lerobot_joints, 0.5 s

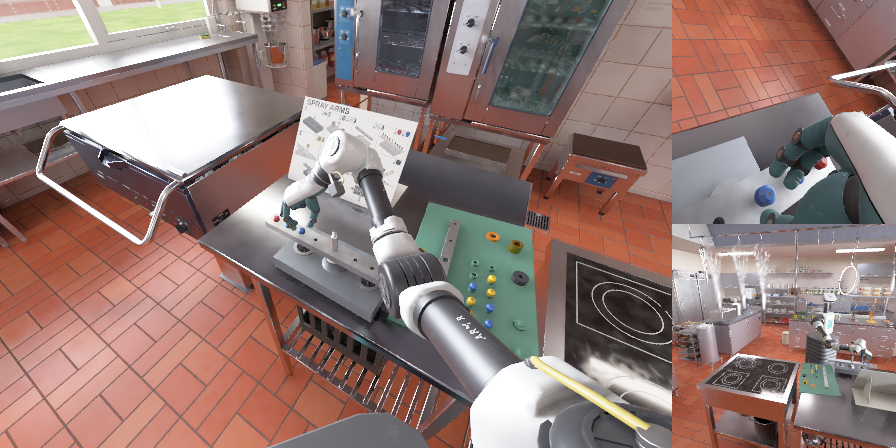R joints 52 7 56 -139 98 109, 592 -96 130, 0 0 -100, 26 96 0, 25, tips 15 28 124, 24 68 125, 6 67 125, -10 42 59, -22 41 54. Torso joints 435. Base. Head -17 44. Camera 73 -28 622, 69 -21 -69, -29 -96 0
{"j1.pos": 52.0, "j2.pos": 7.4, "j3.pos": 55.6, "j4.pos": -138.6, "j5.pos": 97.7, "j6.pos": 109.3, "grip.pos": 26, "thumb_x.pos": 14.8, "thumb_y.pos": 27.5, "thumb_z.pos": 124.2, "index_x.pos": 24.0, "index_y.pos": 68.4, "index_z.pos": 125.4, "middle_x.pos": 5.8, "middle_y.pos": 66.5, "middle_z.pos": 125.1, "ring_x.pos": -9.7, "ring_y.pos": 41.7, "ring_z.pos": 58.7, "little_x.pos": -21.9, "little_y.pos": 40.5, "little_z.pos": 53.6, "t1.pos": 434.7, "forward.pos": 0.0, "left.pos": 0.0, "turn_left.pos": 0.0, "pan.pos": -17.1, "tilt.pos": 43.5}

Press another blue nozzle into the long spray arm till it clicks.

{"j1.pos": 52.2, "j2.pos": 6.6, "j3.pos": 55.7, "j4.pos": -139.3, "j5.pos": 97.3, "j6.pos": 109.6, "grip.pos": 26, "thumb_x.pos": 14.9, "thumb_y.pos": 26.6, "thumb_z.pos": 124.2, "index_x.pos": 23.6, "index_y.pos": 65.9, "index_z.pos": 125.3, "middle_x.pos": 5.7, "middle_y.pos": 67.1, "middle_z.pos": 125.1, "ring_x.pos": -9.7, "ring_y.pos": 40.7, "ring_z.pos": 63.9, "little_x.pos": -21.5, "little_y.pos": 39.7, "little_z.pos": 58.2, "t1.pos": 434.7, "forward.pos": 0.0, "left.pos": 0.0, "turn_left.pos": 0.0, "pan.pos": -17.1, "tilt.pos": 43.5}
